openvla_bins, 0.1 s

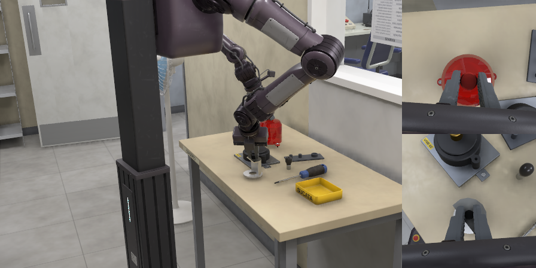R 179 69 1756, 17 64 75, 97 3 -25, 12. L 275 -73 2037, 50 79 34, 17 29 -94, 25. Base. Camera 1476, -5 -95 -31

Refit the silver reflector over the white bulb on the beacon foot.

128 115 130 128 128 128 1 128 128 128 128 128 128 1 128 128 128
